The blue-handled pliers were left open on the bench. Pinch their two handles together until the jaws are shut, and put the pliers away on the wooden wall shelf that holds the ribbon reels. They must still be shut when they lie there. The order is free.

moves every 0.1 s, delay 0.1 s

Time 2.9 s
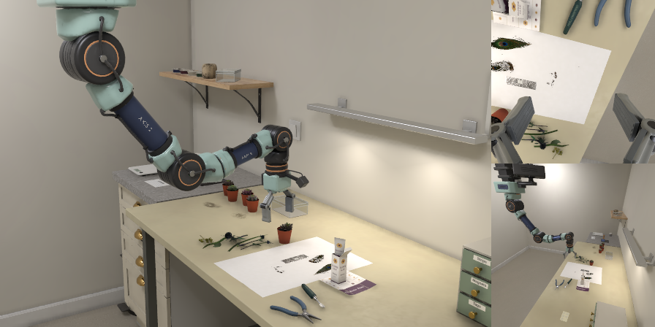C514 R523641640504600499434502425096e458594597

hold
R501504494499499498500
R503510484496496496500
R505517474494494494500
R508521468493492491500
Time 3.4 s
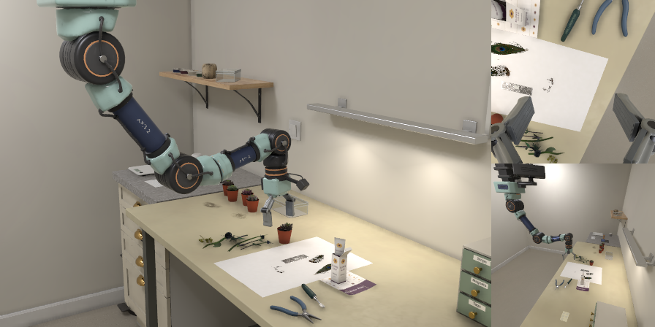C514 R524644636509600496437502422096e457595595

R508524463492491489500
R508525461491491489500
R508525461491491488500
R509525461492491487500
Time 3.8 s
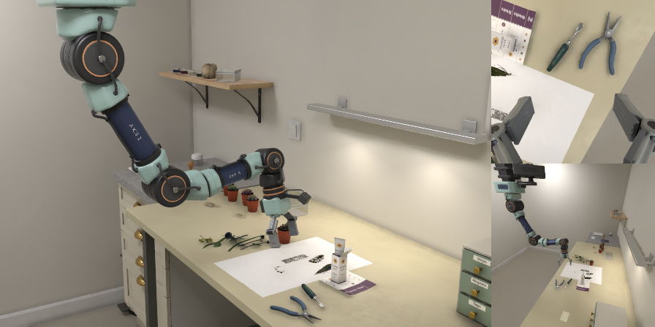C514 R527653622522597488447501415096e450601588

R508525460493491487500
R509525461493491487500
R507522466494492488500
R506517473495493490500
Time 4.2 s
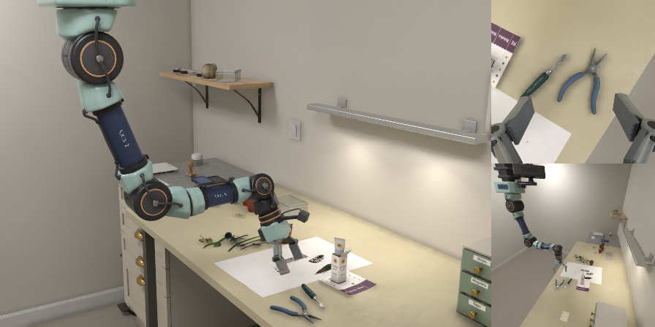C514 R531665603543588481460500408096e440607579

R504511483497496493500
R502505493
R500501499
hold
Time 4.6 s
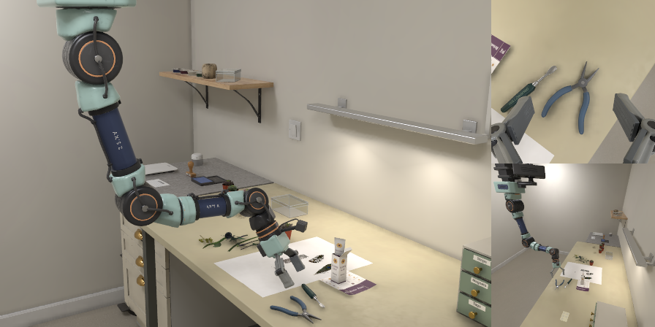C514 R532669597551584481465500406096e435609576

hold
B501503496
B503511487
B505522473
B508532460
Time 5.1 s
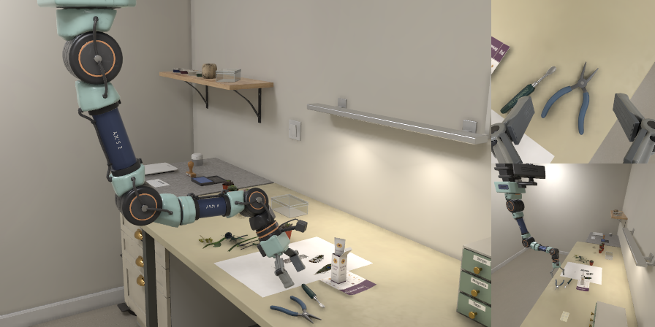C514 R532668597550584480463500407096e434609577

B511542448
B514549439
B516555431
B517557428
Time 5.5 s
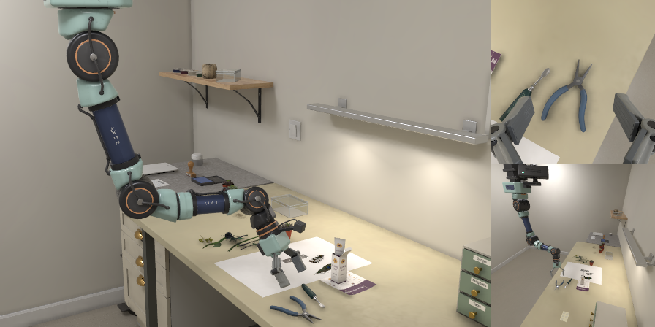C514 R531669596547584473450500413096e431609591

B517560425
B518560424
B517558427
B515551435
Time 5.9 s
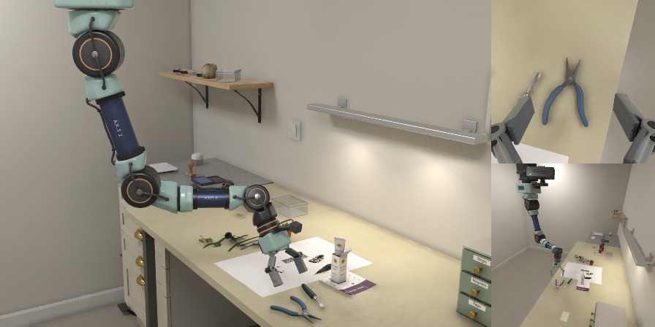C514 R529669596540584463432500427096e431609613

B513546442
B511538453
B508529463
B505518476
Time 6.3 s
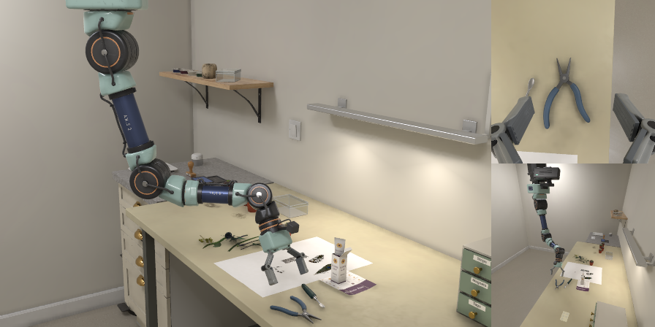C514 R528669596533584457420500440096e434609630

B502508489
hold
hold
hold
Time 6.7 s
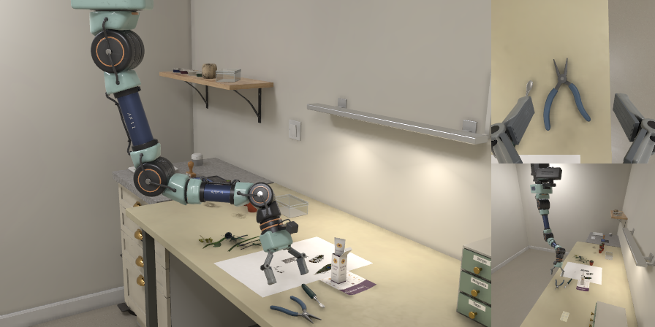C514 R528668596530584455417500444096e435609634

hold
R502510503
R504521506
R506527508500499500500
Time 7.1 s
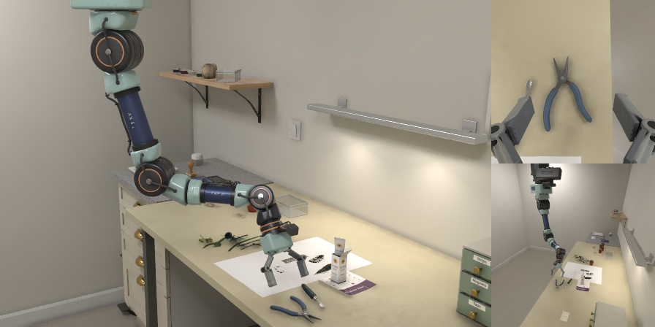C514 R528672596530584455417500444096e436609634

R506528508
R506529508
R504528506500499500500
R502522503
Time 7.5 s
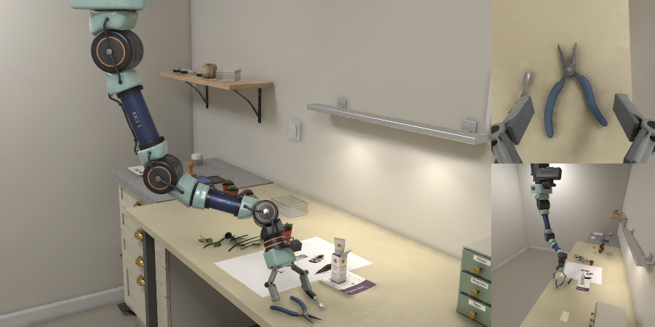C514 R531682599531584455418500443096e442607634

R501516502500500500474
R500507501
R500500500501500499460
R499497500501499500462
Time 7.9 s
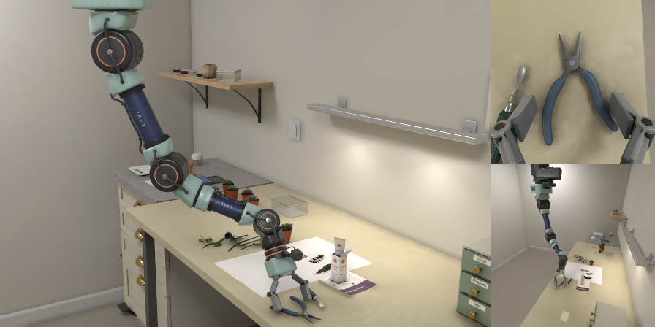C514 R531689600531584455418500443084e446605634

R500496500500499500460
R500498499500500500490
R500499499500500500460
R500499499500500500460
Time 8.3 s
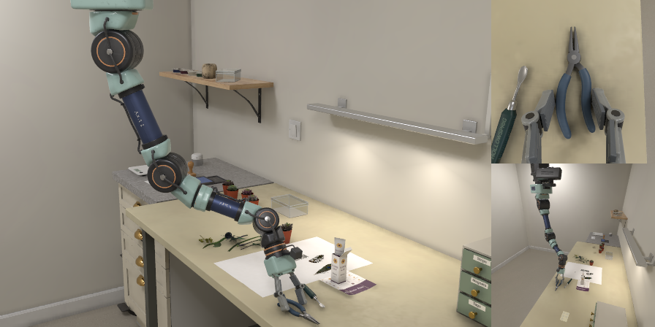C514 R531688600531584456418500442054e445606634

R500499500500500500460
R500500500500500500460
R500500500500500500490
R500501500500500500490
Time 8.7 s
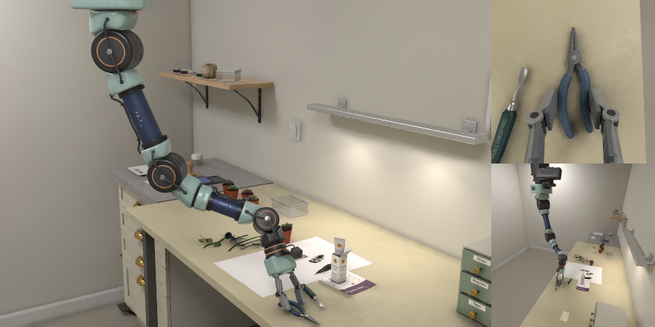C514 R531688600531584456418500442041e445606634

R500501500500500500490
hold
hold
R500491500
R500480501
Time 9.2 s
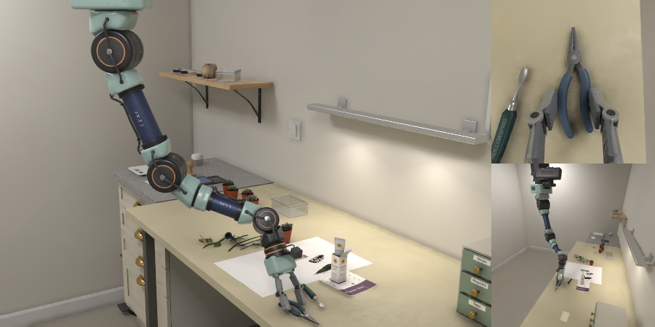C514 R531688600531584456418500442041e444606634

R501467502
R503457504499499500500
R507451509499498500500
R511450515500496500500
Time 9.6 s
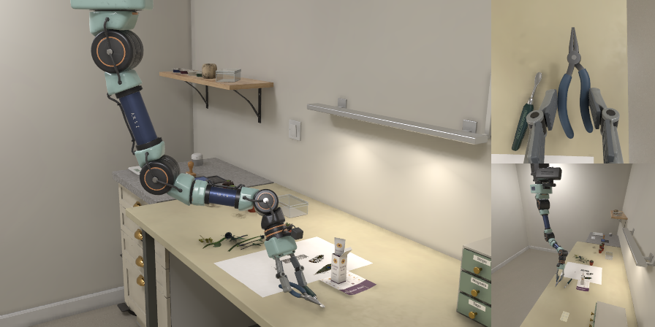C514 R532672602532584456419500441041e439608635

R515452521500495500500
R518455526499493500500
R521459531499492500500
R523462534500491500500
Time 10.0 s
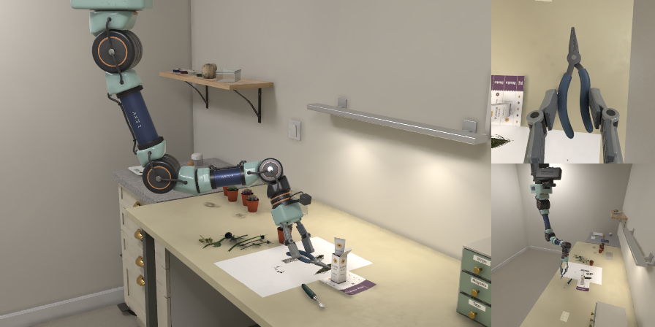C514 R538652611536584458424500434041e440607636

R524463536500491500500
R523463537500491500500
R522463538500491500500
R521464538500491500500
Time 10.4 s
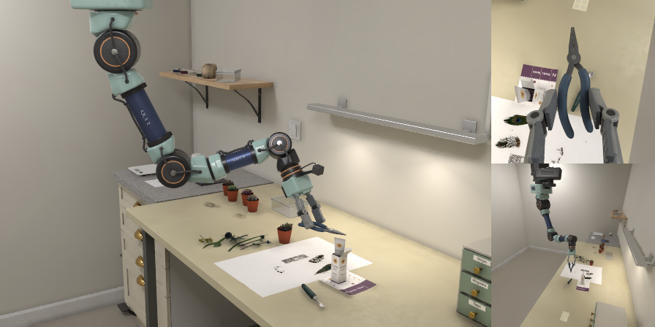C514 R548636627541583463434500425041e448604640

R519465538500490499500
R518464539500490499500
R515465540500491500500
R514465541500491500500
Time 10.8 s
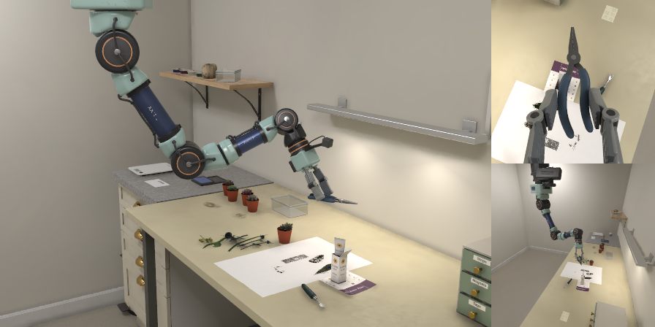C514 R555621643546583469445500416041e457600646

R512466542501491500500
R511466542501491500500
R509465543500491500500
R507466542500491499500
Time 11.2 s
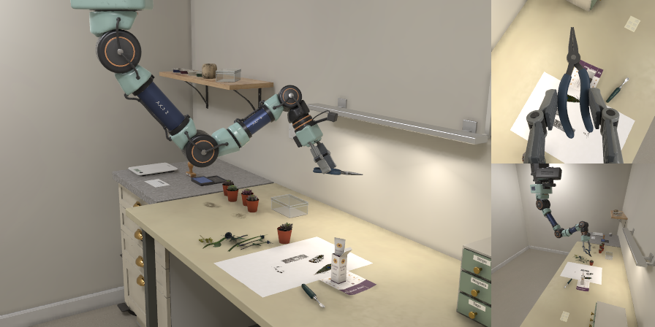C514 R560606662550583476457500410041e465593653

R505467543500492499500
R504466544500492500500
R502466543500491500500
R500467543500491500500
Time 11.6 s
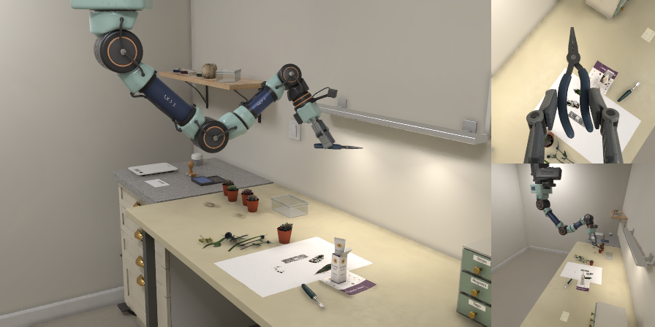C514 R562591681553583482468500405041e472585663

R498468544500491500500
R498467545501491499500
R496467543501492499500
R494467544500492500500
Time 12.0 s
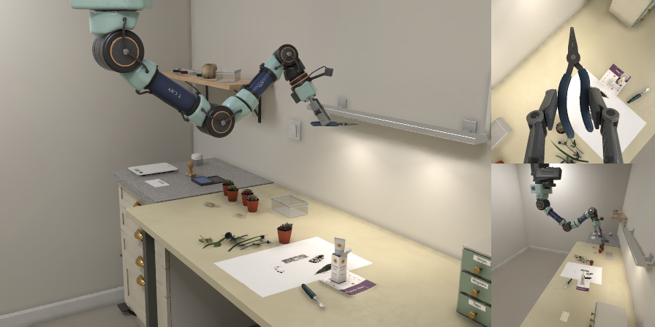C514 R561577700555583489481500402041e475575673

R492468543500492500500
R490466544500491500500
R488467542500491500500
R487466543501491499500
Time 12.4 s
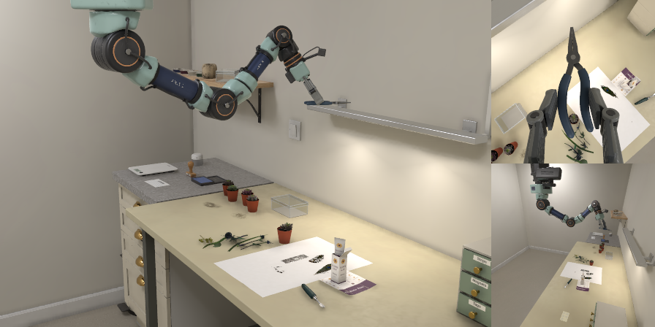C514 R557563718556583496493499400041e477564684

R486468542501492499500
R485468542500492500500
R484467542500491500500
R485470539501492500500
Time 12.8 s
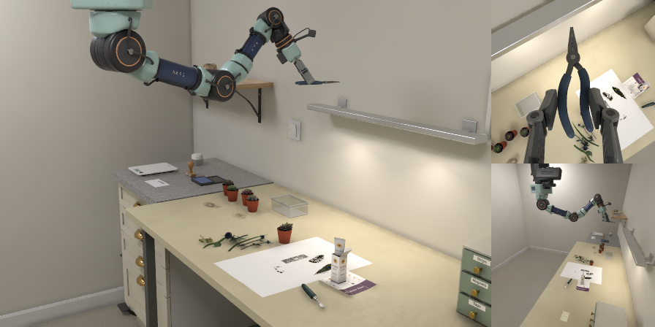C514 R551549737557582503506499400041e475552694

R486474534501493499500
R489479526500495499500
R493488515500497500500
hold
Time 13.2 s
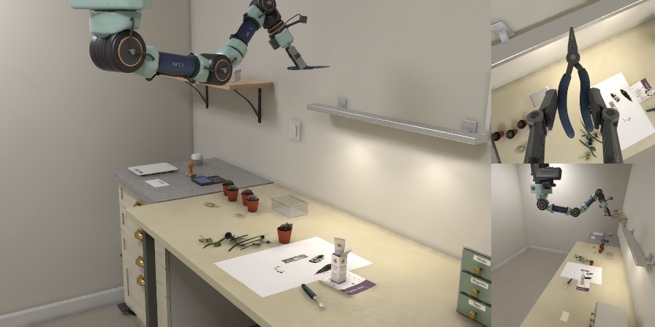C514 R545538750557582508515499401041e473540701

hold
R501500500
hold
hold
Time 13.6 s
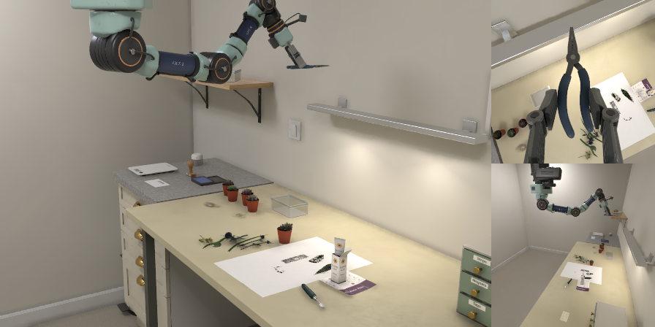C514 R545538750556582508515500401041e472539702

hold
B499504501
B498511503
B496520506
B495528508
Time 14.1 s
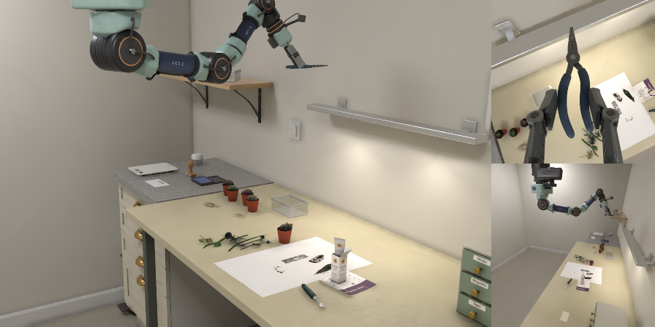C514 R544538754556582509516500401041e472539704

B493535510
B492542512
B491549514
B490554515
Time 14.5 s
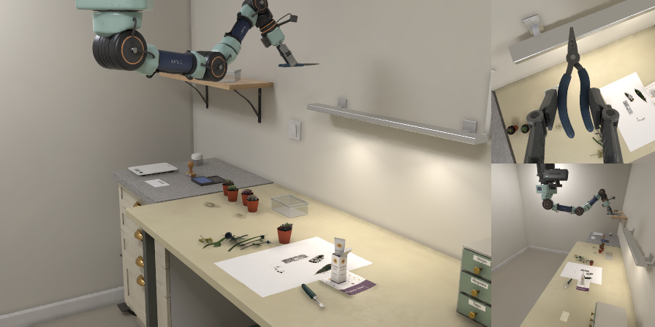C514 R539538771556582510518500402041e468539721

B488560517
B487563518
B487567519
B487569520
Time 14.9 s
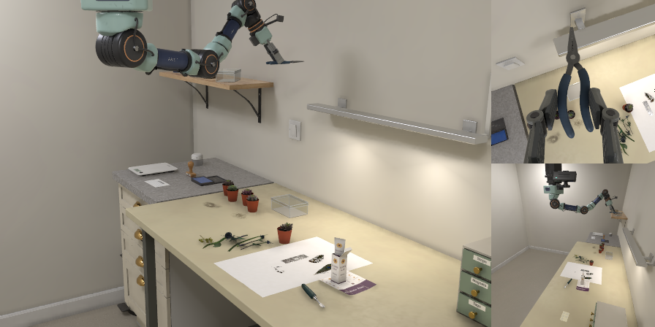C514 R527538808556582513524500403041e460539748

B486568520
B486568520
B486568519
B487568519
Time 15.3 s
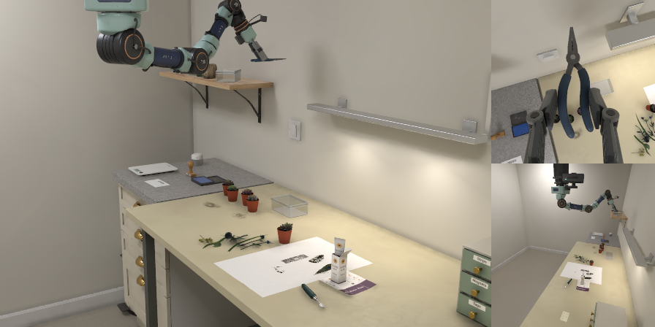C514 R513538844555582517530500404041e449539781

B487565518
B488559517
B489556516
B490551515
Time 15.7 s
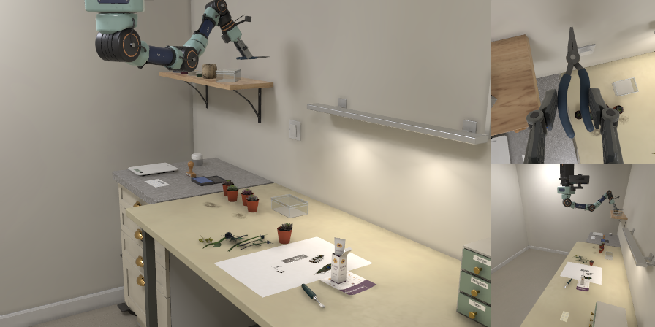C514 R497538877554582520535500406041e437539811

B492544512
B493537511
B495529509
B496522506
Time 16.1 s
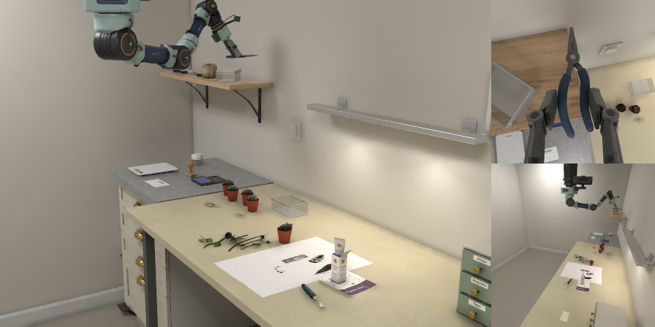C514 R486538899553582522538500408041e428539832

B497514504
hold
hold
hold
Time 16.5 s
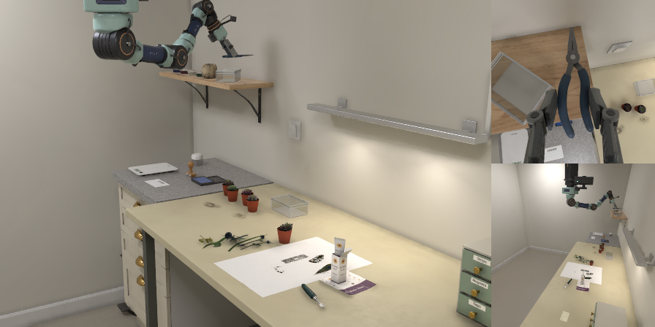C514 R483538904553582522539500408041e424539839

hold
hold
R505510499500498500500
R510523497500496501500
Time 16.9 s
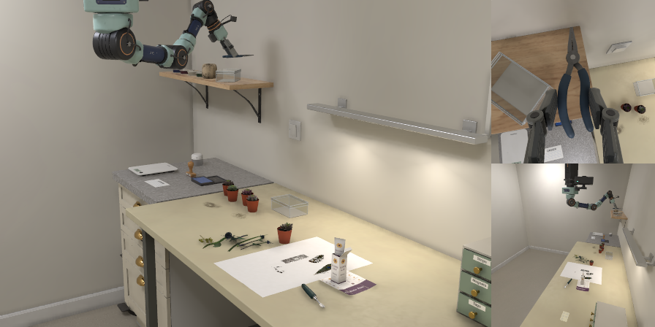C514 R483538904553582522540500408041e425539839

R512534497499495502500
R511539500499495502500
R508542502
R505540503
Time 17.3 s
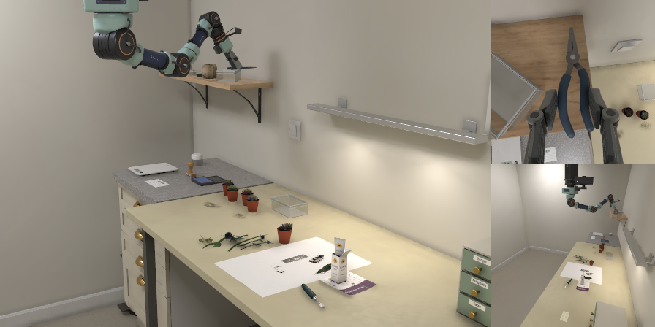C514 R488554904549584525545500411041e427547835

R502533502
R500524501
R499515500
R500509500
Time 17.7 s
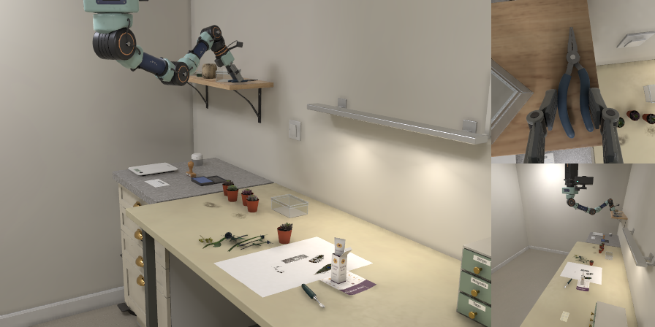C514 R489567904549584525546500411041e426555833

hold
R500502500
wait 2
R500502500500500501517
hold
